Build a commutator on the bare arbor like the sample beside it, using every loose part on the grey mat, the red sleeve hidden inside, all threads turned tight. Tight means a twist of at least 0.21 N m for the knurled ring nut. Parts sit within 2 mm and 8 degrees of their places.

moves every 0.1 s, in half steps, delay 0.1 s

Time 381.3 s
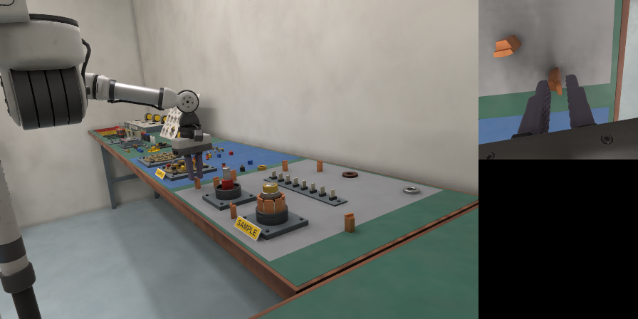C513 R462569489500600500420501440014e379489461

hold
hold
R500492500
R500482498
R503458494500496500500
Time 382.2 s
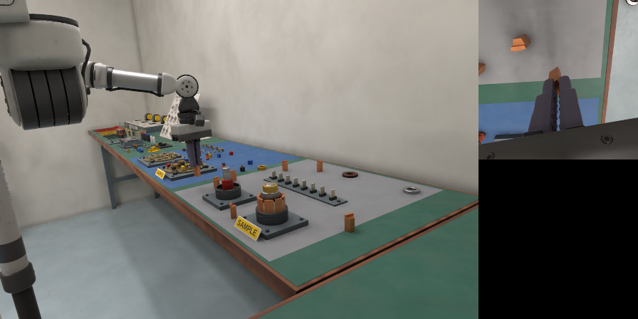C513 R464556486501600501425501434005e379481460

R555422412500454500500
R563446402498452500500
R565472398498454500500e553494524
R560510405500458500500e557520533
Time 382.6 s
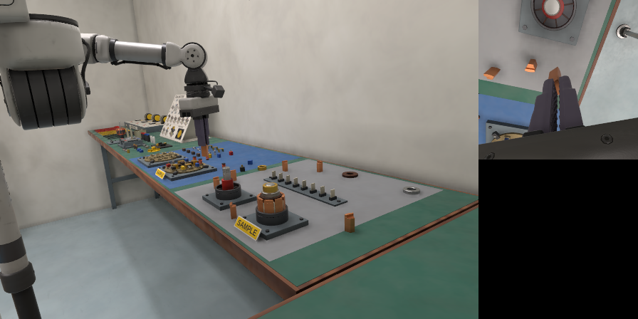C513 R475540468501600501449501414005e386469460

R549544420500466500500
R532562449500476500500
R515564474500486498500
R506556491
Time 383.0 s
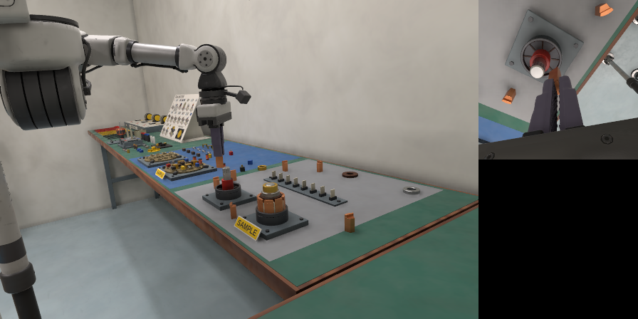C513 R486548451500600501473501404005e399474466

R502544498
R500532500
R500526502
hold
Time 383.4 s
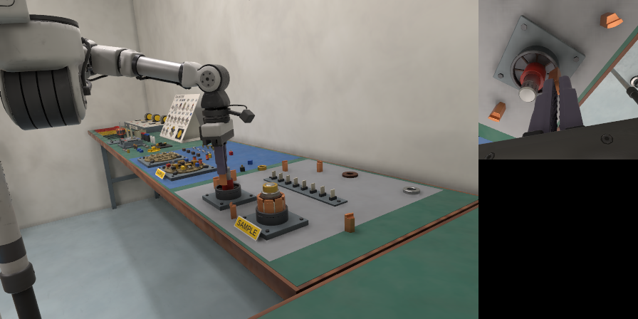C513 R486556450501600501474501403005e400477467

R500504500
hold
hold
R499500506
R500502510
